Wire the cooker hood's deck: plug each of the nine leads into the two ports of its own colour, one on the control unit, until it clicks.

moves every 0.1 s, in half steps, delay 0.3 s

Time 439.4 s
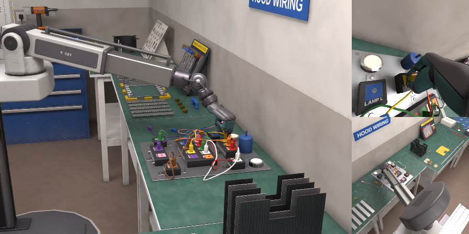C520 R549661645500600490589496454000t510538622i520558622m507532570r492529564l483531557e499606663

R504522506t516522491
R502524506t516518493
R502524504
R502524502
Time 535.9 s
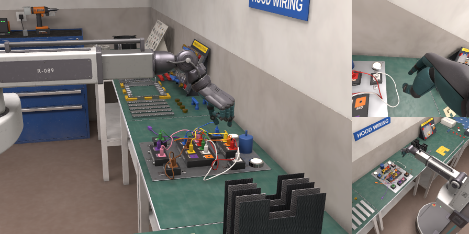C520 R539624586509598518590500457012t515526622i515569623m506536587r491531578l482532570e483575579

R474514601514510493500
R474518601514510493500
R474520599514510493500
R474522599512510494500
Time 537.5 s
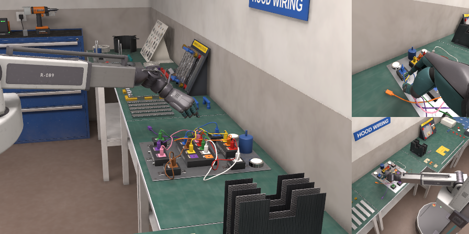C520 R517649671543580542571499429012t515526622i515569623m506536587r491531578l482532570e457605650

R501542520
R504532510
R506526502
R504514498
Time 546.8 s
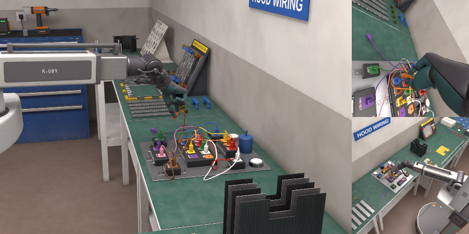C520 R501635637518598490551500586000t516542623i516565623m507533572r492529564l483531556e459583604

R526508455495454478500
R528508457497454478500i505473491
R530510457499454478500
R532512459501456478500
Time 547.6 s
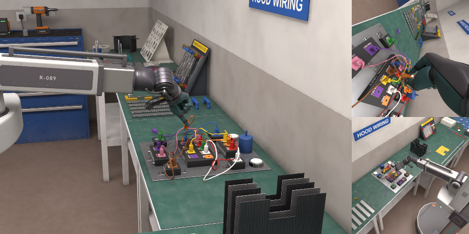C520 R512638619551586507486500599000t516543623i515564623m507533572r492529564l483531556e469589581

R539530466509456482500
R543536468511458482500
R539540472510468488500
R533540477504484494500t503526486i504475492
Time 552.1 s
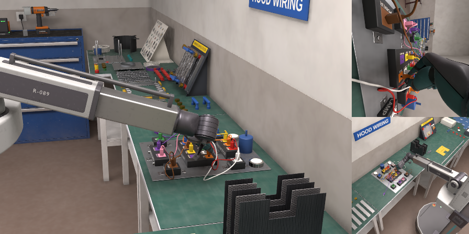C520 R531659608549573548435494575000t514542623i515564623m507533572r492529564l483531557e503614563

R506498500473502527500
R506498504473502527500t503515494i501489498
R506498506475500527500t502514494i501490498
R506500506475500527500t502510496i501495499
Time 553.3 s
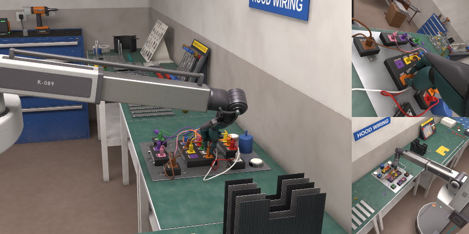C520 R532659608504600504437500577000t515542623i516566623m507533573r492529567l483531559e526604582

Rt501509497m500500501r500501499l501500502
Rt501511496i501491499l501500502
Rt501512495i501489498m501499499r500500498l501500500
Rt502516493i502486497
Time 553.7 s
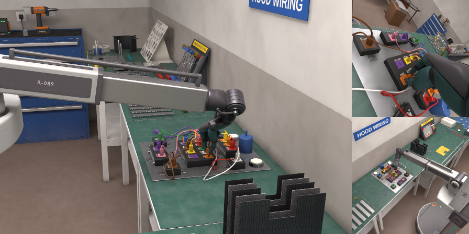C520 R532659608507600505437500577000t515543623i515566623m506533572r492529565l483531558e524604582

R502504500t503522489i503479494
R502506500t503526487i504475493
R500508498m500499498
R500510498
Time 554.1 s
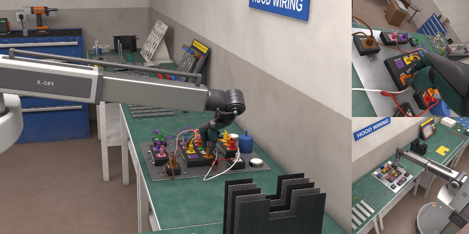C520 R532659608507600505437500577000t515543623i515566623m507533572r492529565l483531558e524604582

R502510498i504476492l501500500
R504510498
hold
hold
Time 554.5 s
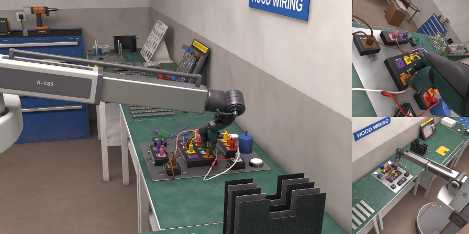C520 R531660608507600506437500577000t515543623i515564623m507533572r492529565l483531558e524605582

hold
R502510502500500500500t505533480i506467487r499500498
R502512504t506535478i507465486
R500514502i507464486
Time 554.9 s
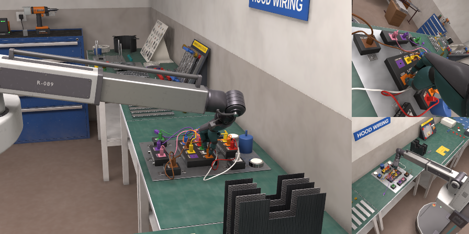C520 R532660608507600506437500577000t515543622i515565622m507533572r492529564l483530557e525605581

R500516498
R502516498
R504516498
hold
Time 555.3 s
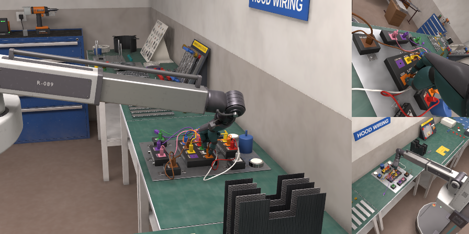C520 R531660608507600506437500577000t515544622i515565623m507533572r492529564l483530557e524605582

R504512500
R502512500
hold
hold
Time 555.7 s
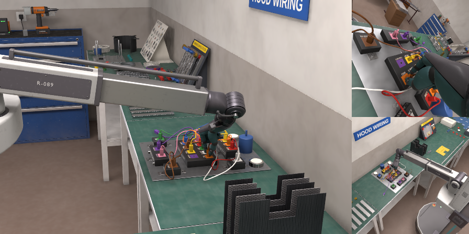C520 R532661608507600506436500577000t515544622i515565623m507533572r492529564l483530557e525606581

R502508500t506534479l500501500
R502506500t504523487i505473491m500500502r500500502l500500502
R502502500t502501497i502490498m500501510r500499506l500500505
R502500500t500484500i500502500m500500511r500501509l500501509
R502500498t500482500i500505501m500503512r499502507l500501507
R502498498t499484500m500503509r499501505
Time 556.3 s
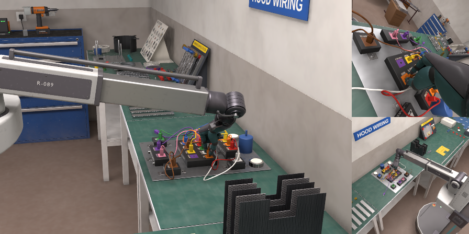C520 R532661609507600506436500577000t515543622i515565623m506533572r492529565l482531558e525606582

R502492498t500493500i499504500m499504507r500501503l500501502
R500484500t500499500i500501500m499503506r500501503l500501502
R500472500i500499500m500503505r500501503l500501502
R500464500m500500501l500500504
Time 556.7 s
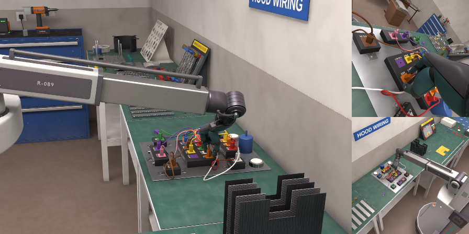C520 R532660608507600506437500577013t515525622i515570623m506536586r491530575l482532566e525605582

R500464498m500499498l500500504
R500472498m500498497r500501501
R502482498
hold
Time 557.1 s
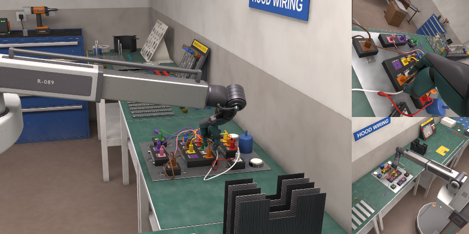C520 R532654609507600506436500577013t515526622i515569623m506537589r491531578l482532570e524599582

hold
hold
R496480502
R492458508500502502500
R479444527496518506500
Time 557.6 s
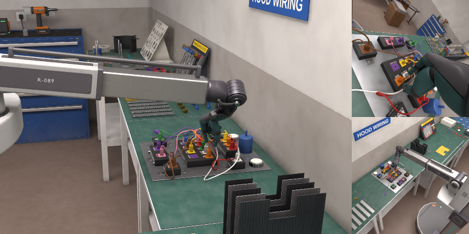C520 R532651609507600506437500577012t515526622i515569623m506536587r491532579l482532571e525597582

R468446543492538512500
R458456552492550510500
R454470554496554508500
R450478560498554512500
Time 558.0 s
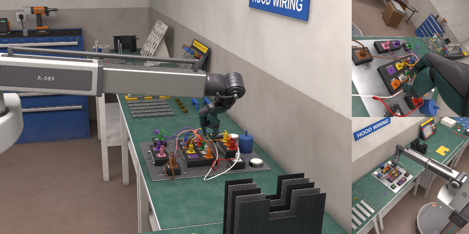C520 R529642613504600503444500583012t515526622i515569623m506536587r491532579l482532571e519588586

R447486566499554520500
R445494570499548528500
R443498572499544534500
R441504574501546532500
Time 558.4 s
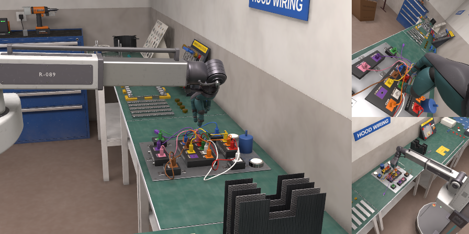C520 R518636625495600499480500598012t515526622i515569623m506536587r491532579l482532571e504584593

R439510572503552528500
R439514570507554524500
R439520570509554522500
R441528568511554522500
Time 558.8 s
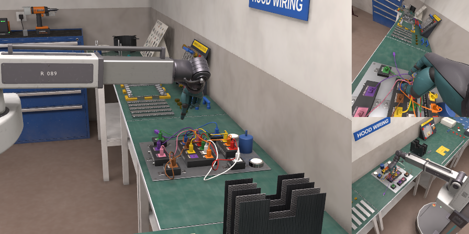C520 R504636641473596504516500599012t515526622i515569623m506536587r491532579l482532571e491587603

R443534566513554520500
R444544562515554517500
R448552560517552517500
R460560552517548513500
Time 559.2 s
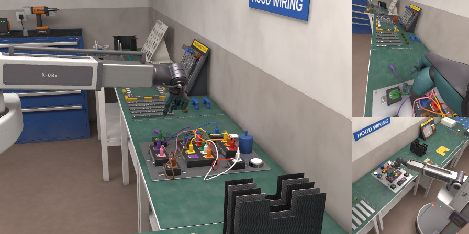C520 R491641657463590523553501585012t515526622i515569623m506536587r491532579l482532571e473594610

R472562541514540509500
R485556529508522506500
R497548520502508502500
R502538512
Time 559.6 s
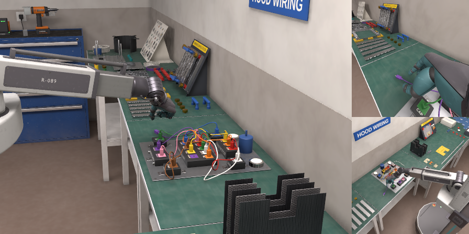C520 R481652671465582546580500560012t515526622i515569623m506536587r491532579l482532571e456608615

R504528508
R504514504
hold
hold
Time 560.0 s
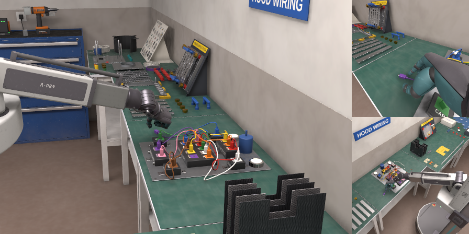C520 R479662675467580550584501554012t515526622i515569623m506536587r491532579l482532571e455615619

hold
R502500498
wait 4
R505512522t500501500i500497500
R510526544t501506499i501492499m500500498r500499498l501500499
R512530542t500501500i500499500m500500499r500500499l501500500
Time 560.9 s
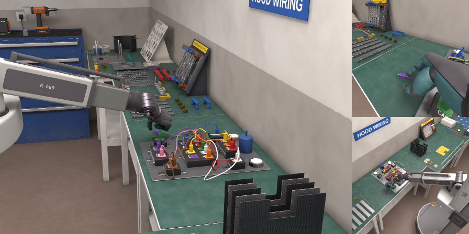C520 R480663676467580550584501555012t515526622i515569623m506536587r491532579l482532571e455616619

R507526526t500501500
R504520512m500500501l500500501
R504518506
R504514502
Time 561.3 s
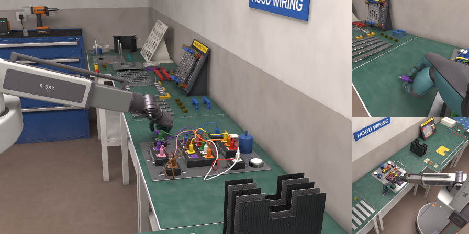C520 R481668683467580549584501555007t515529622i516565623m506536586r492531578l482532570e457621626

R504510500
R502510500
Rt497500501
hold
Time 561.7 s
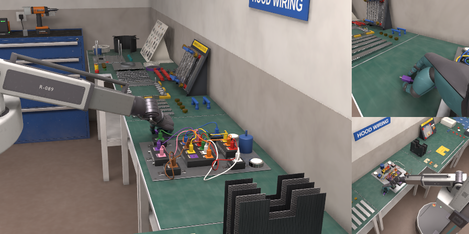C520 R482671684467580550584501555009t517528622i515567623m506536587r492532578l482532570e458623627

Rt496500501
R500508500t497501500i500498499
R500504500t497505500i500494499
R498500500i500496500
Ri500501500
R502500498t498505500i500501500
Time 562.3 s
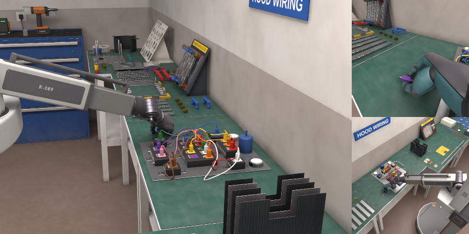C520 R482671684467580550584501555008t518528622i516567623m506536587r492532578l482532570e458623627

Rt498505500i500497500
Rt498505500i500497500
Rt498505499i500499500
Rt498506499i500498500
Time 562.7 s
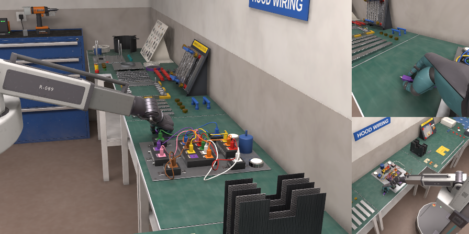C520 R481671684467580549584501555002t517533622i516564622m506536587r492532578l482532570e458623627

Ri501495499
Rt499503498i501496499
Rt499509496i501491498m500499497r500499497l501500498
Rt500516493i502485496m500498496r500499496l502499496
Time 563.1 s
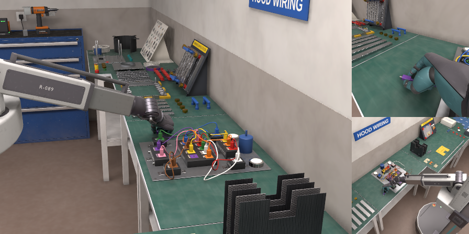C520 R481671684467580550584501555000t517536622i516562622m506536587r492532578l482532570e458623627

R500498498t500511496i502490498m500498496r500499496
R502484498t500509497i501492498m500498496r500499496l502499496
R502466496t500510496i501492498m501498496r500499496l501499496
R506444490498496498500m501499496r500499496l501499496
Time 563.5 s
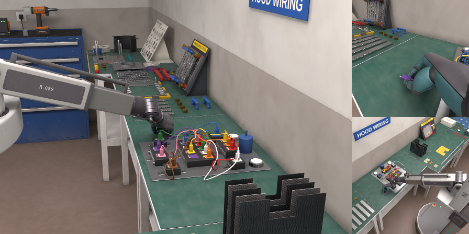C520 R481671684467580550584501555000t516537622i516560622m506535585r492531576l482531568e458623627

R507430482494490494500t501510496m500499496r500499496l501500496
R511424470486480489500m500499496r500499496l501500497
R514426461477470483500t501510496i502489497m500499496r500499496l501500497
R516436455475464477500t501512495i502487496m500499496r500499496
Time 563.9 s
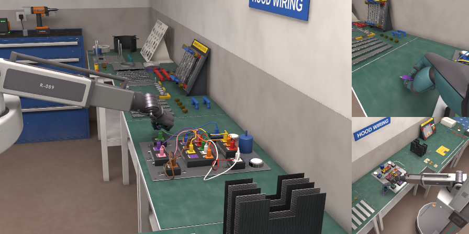C520 R482662683467582548583500556000t516537622i516561622m507533579r492530572l483530562e458613625

R516448451477464475500t501515494i502485496m500499496r500499496
R518456449477464475500t502517493i503483495m500500497r500500496l500501499
R518462447479464475500t502519492i503481494m500500497
R518468445481464473500t503521490i504479493m500501498l500501499
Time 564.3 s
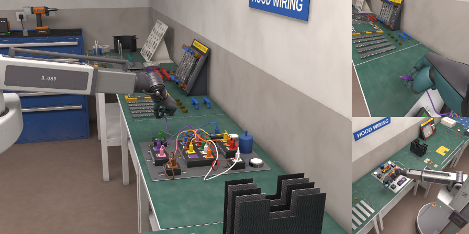C520 R485648674472592527568499573000t516537622i516560622m507532574r492528567l484530559e463597622

R518472443483464471500t503518492i503483494m500501498r499500497
R520478441485464469500t502516493i500485495
R522480439487464468500t503509497i496491497m500500499
R520486439489464468500i499491498
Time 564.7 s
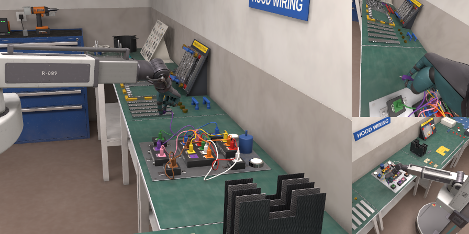C520 R489640662487599507546500589000t516538621i521559622m507532571r492529565l483531557e465587617

R520490439491464466500
R522494439495464466500t501509497
R524496439497464466500
R524500437499464466500
